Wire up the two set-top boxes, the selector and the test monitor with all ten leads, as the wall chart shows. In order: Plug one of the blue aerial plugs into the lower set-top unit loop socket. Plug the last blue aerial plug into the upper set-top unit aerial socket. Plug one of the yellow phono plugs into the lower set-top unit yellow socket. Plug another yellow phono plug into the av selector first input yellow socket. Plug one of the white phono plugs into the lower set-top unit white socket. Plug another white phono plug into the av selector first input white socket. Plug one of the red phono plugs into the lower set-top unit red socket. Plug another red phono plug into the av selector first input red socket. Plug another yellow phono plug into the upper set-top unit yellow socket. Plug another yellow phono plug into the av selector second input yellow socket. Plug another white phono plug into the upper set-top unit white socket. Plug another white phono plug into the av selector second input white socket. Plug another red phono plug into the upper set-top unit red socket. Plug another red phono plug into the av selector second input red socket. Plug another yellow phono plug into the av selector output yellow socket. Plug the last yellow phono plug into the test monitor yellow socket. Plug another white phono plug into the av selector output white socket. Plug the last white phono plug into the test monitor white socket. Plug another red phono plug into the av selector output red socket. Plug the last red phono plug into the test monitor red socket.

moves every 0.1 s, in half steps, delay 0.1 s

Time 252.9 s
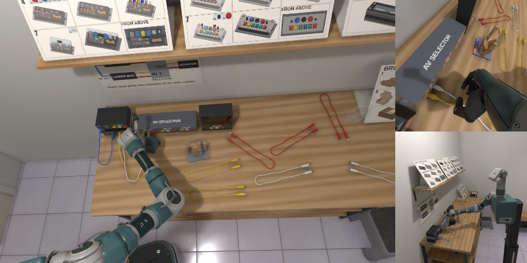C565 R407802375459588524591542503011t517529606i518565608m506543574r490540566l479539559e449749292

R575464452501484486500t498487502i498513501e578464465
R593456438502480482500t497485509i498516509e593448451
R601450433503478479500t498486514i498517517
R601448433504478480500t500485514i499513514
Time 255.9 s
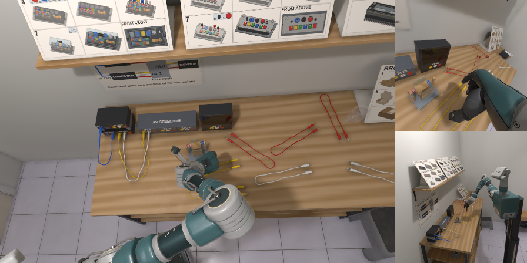C565 R481774341485597521582500557054t515499625i515594626m506543574r490540566l479539559e507666276

B472452533
B472452533
B471451534
B471451534
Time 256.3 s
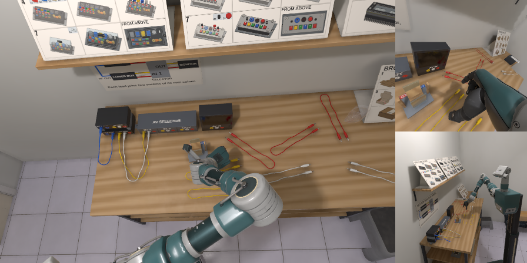C565 R491774346483597519576500565054t515499625i515594626m506543574r490540566l479539559e524667284

B472452533
R499498499 B473454532
B474456530
B476459529
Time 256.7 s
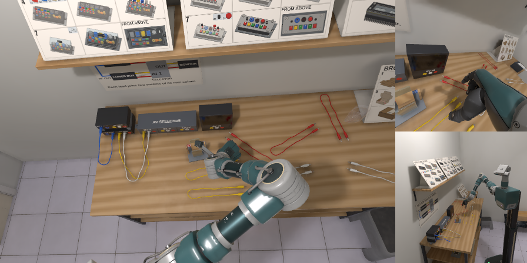C565 R501774351481597518569500572054t515499625i515594626m506543574r490540566l479539559e539667292

B478463526
B480467524
B482471520
B485475517
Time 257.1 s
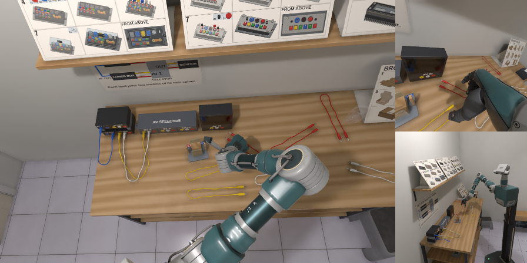C565 R508774356480597516564500577054t515499625i515594626m506543574r490540566l479539559e549666300

B488480514
B491485511
B494491506
hold
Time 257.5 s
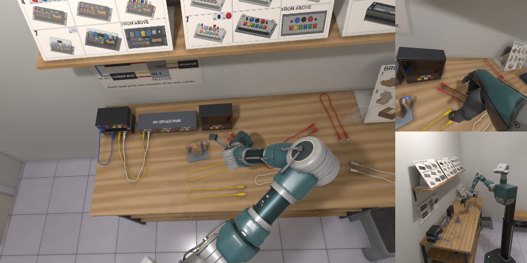C565 R511774359479597515561500580054t515499625i515594626m506543574r490540566l479539559e554666304

hold
hold
hold
hold
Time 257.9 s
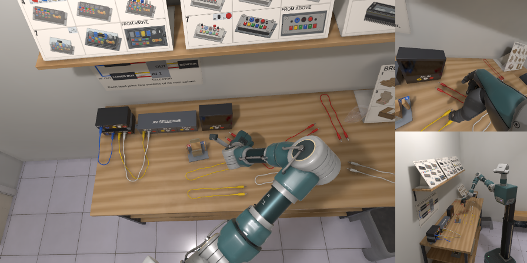C565 R511774359479597516561500580054t515499625i515594626m506543574r490540566l479539559e554666304

hold
hold
hold
hold
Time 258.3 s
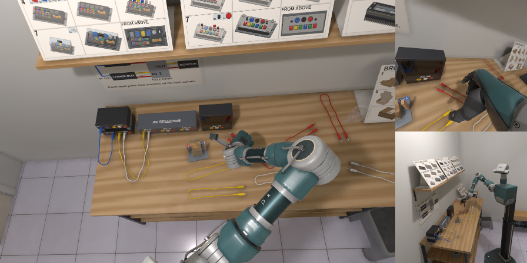C565 R511774359479597515561500580054t515499625i515594626m506543574r490540566l479539559e554667304

R500522508
R502548523
R504580537
R502596547
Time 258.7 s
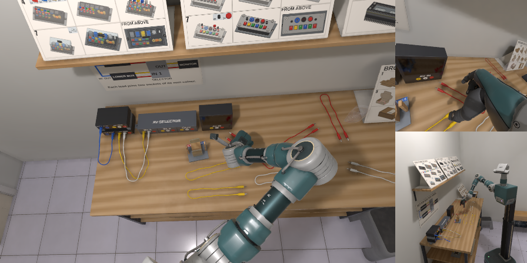C565 R512783364479597515560500580054t515499625i515594626m506543574r490540566l479539559e556678306

R501596543500500500500
R501580537
R500558524
R501536516501500499500
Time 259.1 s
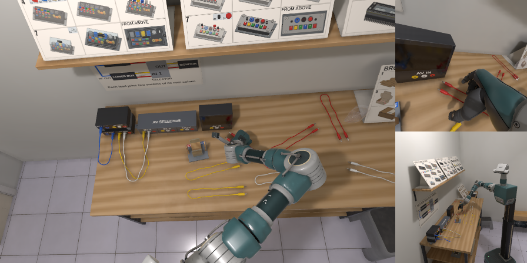C565 R512801373479597515560501580054t515499625i515594626m506543574r490540566l479539559e558701307

R500516508
hold
hold
hold
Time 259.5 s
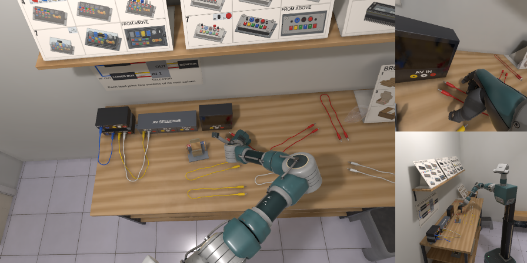C565 R512803374480597516560500580054t515499625i515594626m506543574r490540566l479539559e557704306

R490506498496500504500
R479516497491500508500
R470524500488500511500
R467528500485500511500
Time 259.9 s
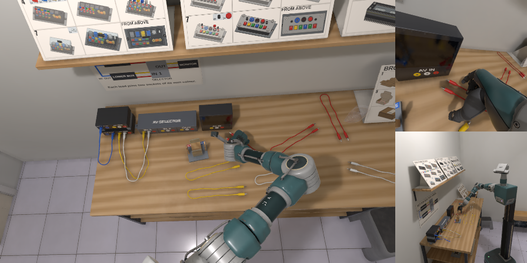C565 R508806374475596510560507579054t515499625i515594626m506543574r490540566l479539559e557709306

R473528497488502508500
R480526496493502507500
R489524497496500504500
R497520500
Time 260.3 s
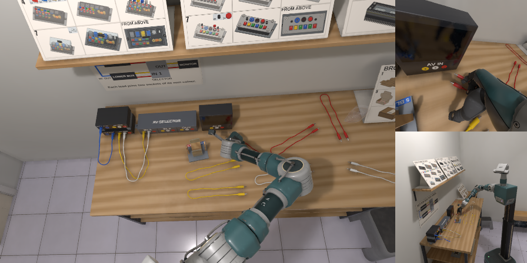C565 R504812374470595504560516578054t515499625i515594626m506543574r490540566l479539559e554716306

R503512503
R509502510
R515498516
R519498521
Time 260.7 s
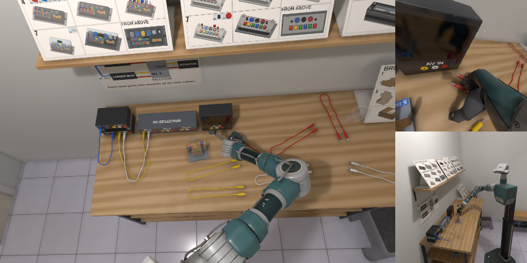C565 R506814377470595504560516578054t515499625i515594626m506543574r490540566l479539559e554718306

R516498518
R513496515t500502500
R507498507501500499500t500505498i500494496
R501500501503500497500t500509493i500491491
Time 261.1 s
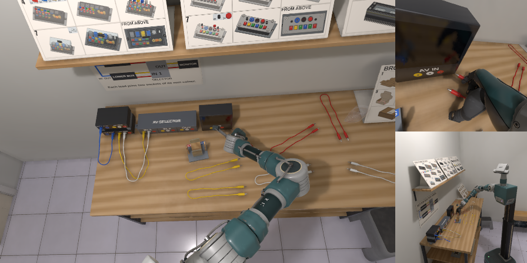C565 R509814381471595504560515578051t515502624i515591625m506543574r490540566l479539559e553718306

R499504496506500497500t500512485i500490486
R499504496507500496500t501511485i502490486
R499504496507500493500t501510489i502490491
R497504497507500493500t502511495i502490496
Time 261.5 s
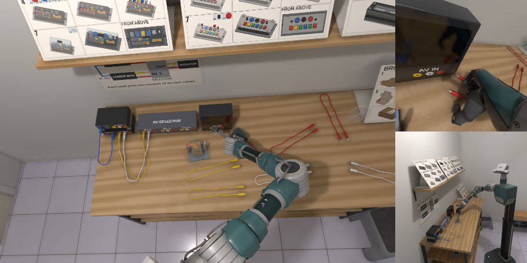C565 R508815381474596508561510579028t516516608i516576609m506543574r490540566l479539559e553720306

R496504496507500496500t501508498
R497504494507500496500t500506500i500495500
R499504496506500495500t500505500i500495500
R499504496506500495500t500500499i501495498r500500499l500500499
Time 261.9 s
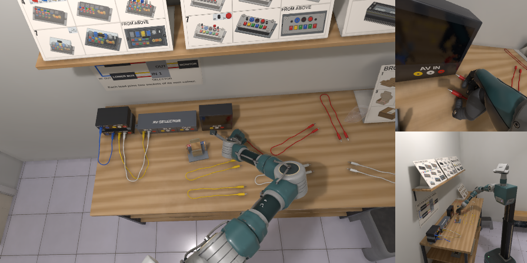C565 R508816380477596513561504579015t517526607i517568608m506543574r490540566l479539559e553722305

R497504497506500495500t500497500i500498500r500501500l500499500
R499504496504500496500t500501500i500499500r500501500
R500504497t500502500i500498500r500500501
R500502497t501510497i502490496m500500498r500500498l500501498
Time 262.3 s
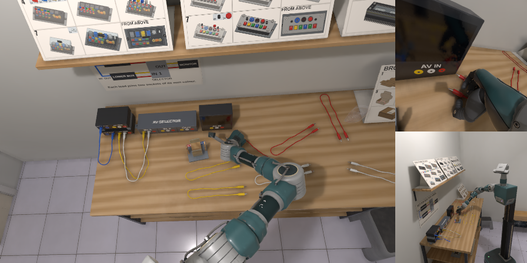C565 R508817381479597515561500579013t517526606i517566608m506543574r490541566l479539559e552724305

R500504497t500501500i500499500m500500501r500499500l500501500
R500504497t500500501i499503501l500500501
R500506497i499505502r500500501
R497506497
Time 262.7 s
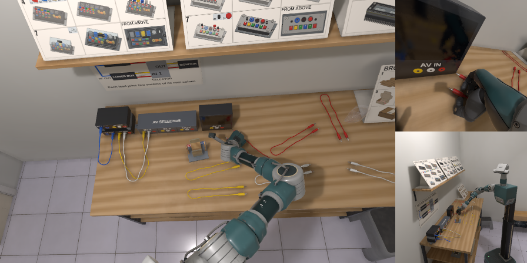C565 R508819381479597515561500579011t517529607i518565607m506543574r490540566l478539560e552725305

R497504497
R500502497
hold
hold
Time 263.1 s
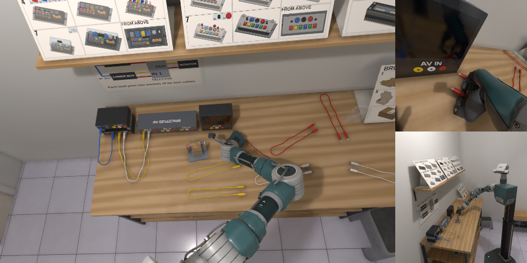C565 R508820381479597515561500579011t517528607i518565608m506543575r490540566l478539560e551726304

hold
R500500497
R501504499
R503506500
R503506500501502499500
R500498497500500500500
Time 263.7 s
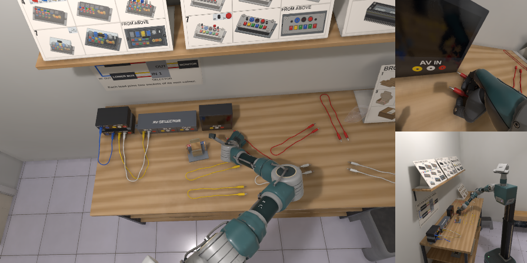C565 R508820381479597516561500579011t517528607i518565608m506543575r490540566l478539560e551727304

R500498497500500500500
hold
hold
hold
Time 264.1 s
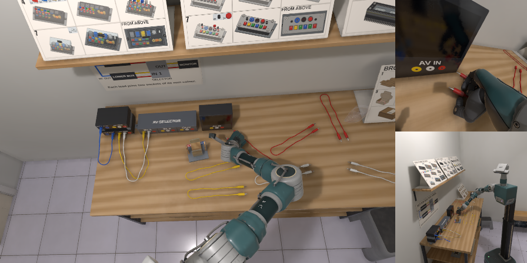C565 R508820381479597516561500579011t517529607i518565608m506543575r490540566l478539560e551727304

hold
Rt500501500i500499500
R500500497t500505500i500495500
hold
Ri500495500
Rt500502500i501495500
Ri501495500
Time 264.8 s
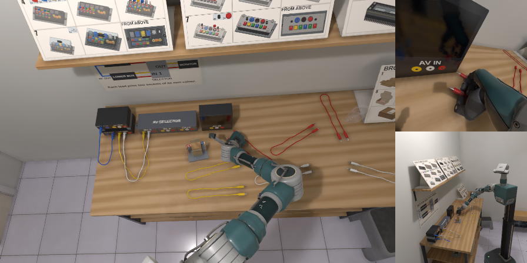C565 R508821381479597516561500579003t517533606i518560608m506543574r490540566l478539560e551727304

Rt500502500i501495500
Rt500501499i500497498
R499498499t501510494i502490493m500500497r500500498l501501498
R499488499t502516490i503485489r500500497
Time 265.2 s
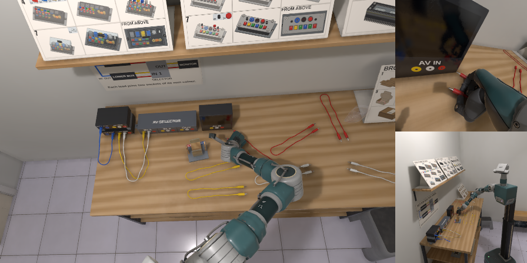C565 R509821381480597516561500579000t518535606i519556607m506543574r490540566l479539559e551727304

R500474497t502513492i503487492m500500497r500500497l501500497
R502452496503500500500t501509496i501490496m500500497r500500497l501500497
R502434493504500504500t501504499i501495498m500500497r500500497
R501414489508498509500i501495498m500500497r500500497l500500498
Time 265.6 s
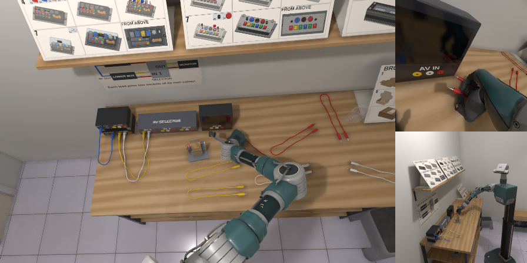C565 R509812381478596517561500579000t518535605i519556608m506543569r490540562l479540556e554719305

R501404483512498513500t500505498i501494497m500500497r500500497l500500498
R501394480515496516500m500500497l500500498
R498388477516496521500t500507497i501493496m500500497r500501497l500501498
R499382474514494522500t501508496i501492495m500500497l500501498e489340502
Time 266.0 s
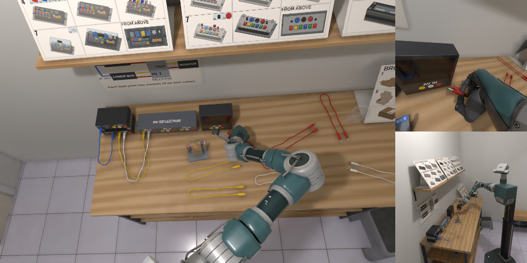C565 R508790377467591526560499580000t517535606i519556608m506543566r490540559l479540553e557691307

R499380472514494522500t502509496i502491495m500501498l500501498e494360478
R502374472516496524500t502510495i502490494m500501498r500501499e516394448
R503374470517496525500t502511494i503489493m500501499l500501499e535424425
R503374470517496525500i502489494r499501499e545442409
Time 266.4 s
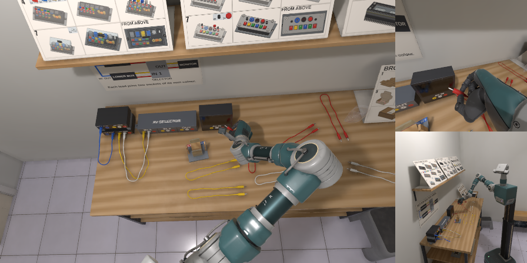C565 R507764372452581534557499582000t518535605i519556607m506544563r490541557l478541551e560667298

R503378470514496522500t501512495i502488494r499501499e546460402
R500376473514496522500r499501499e545474395
R500376476514496522500e546490392
R498376477513496521500e540502395
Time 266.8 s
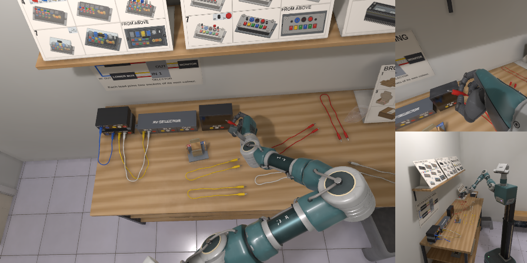C565 R508737367439568541555499583000t516535606i523555608m506545563r490542556l478542551e569660276

R500374479512496519500t503513493i498489493r500501500e529508404
R498374480512496519500t504512494i498490494e520504412
R497374481512496519500t504513493i499489493e511498423
R498374483512496519500e501486432
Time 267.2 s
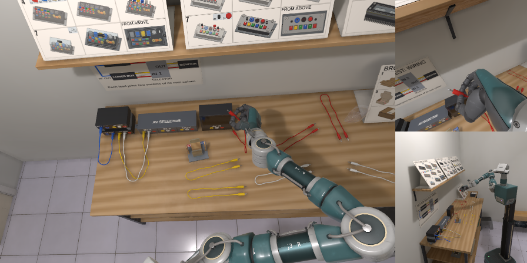C565 R507710363430555545553499585000t518535606i519555608m506545563r490543556l478542551e574660256

R498372483512496519500e489472440
R498372483512496519500e483464442
R498374483510496518500e479460449
R497380484510496518500e483470457
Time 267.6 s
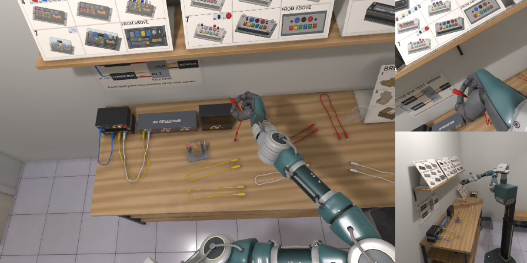C565 R507683359422542547551499586000t518535606i519555608m506545563r490543556l478542551e570653243

R497388484509496516500e500504470
R496398487508496517500e526552493
R496410487506496516500e540582518
R495430491505496512500e535578530
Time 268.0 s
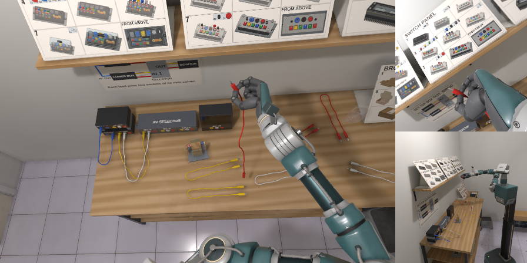C565 R507660357417530547549500587000t518535606i519555608m506545563r490543556l478542551e574660241

R495450494504498507500e524558530
R493472495t502512493i502489493e514536522
R492488497501500501500t502508495i502493495e507516510
Rt501506497i499495496
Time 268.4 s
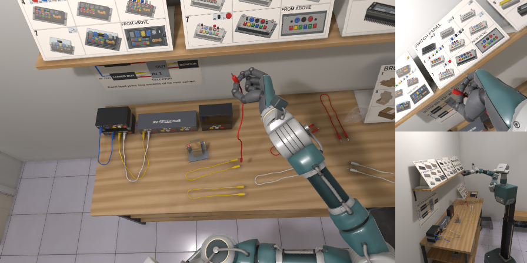C565 R507653356416526547549500587000t518535606i522555608m506545563r490543556l478542551e577668245

hold
Ri500495497
hold
hold
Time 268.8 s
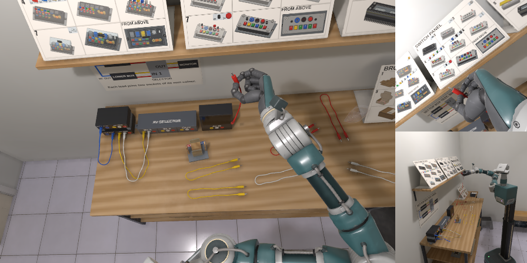C565 R507653356416526547549499587000t518535606i519556608m506545563r490543556l478542551e577668245

R493500501
hold
hold
hold
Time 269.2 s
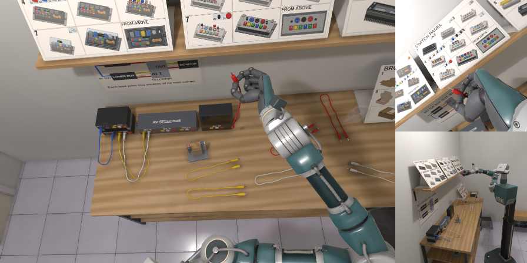C565 R506653356416526547549499587000t518535606i519556608m506545563r490543556l478542551e577668245

hold
B501501500
B504505500
B510511500
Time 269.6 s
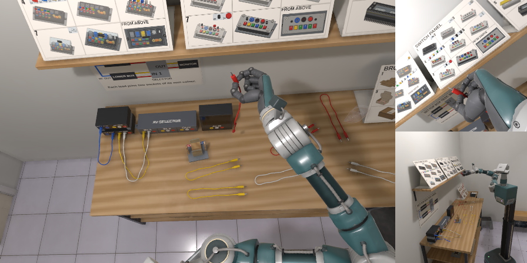C565 R506653356416526547549500587000t518535606i519556608m506545563r490543556l478542551e576668245

R492500500 B516519500
B522527500
B528534500
B533539500
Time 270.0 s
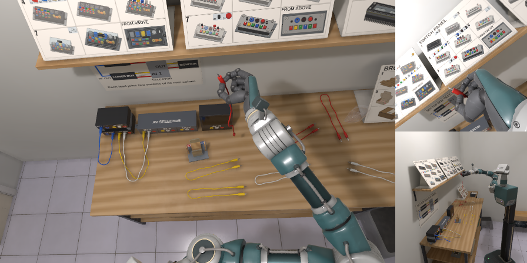C565 R492653356416526547549499587000t518535606i519556608m506545563r490543556l478542551e562667245

B537544500
B540548500
R497500500 B543551500
B545553500
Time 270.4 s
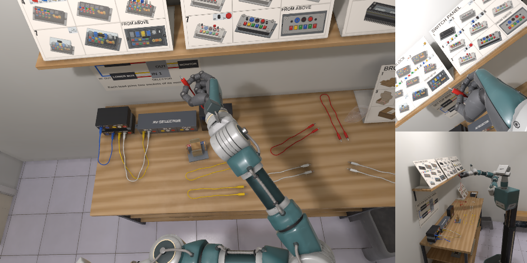C565 R466653355416526547549499587000t518535606i519556608m506545563r490543556l478542551e536667244

B546554501
B546554501
B545553500
B543550499
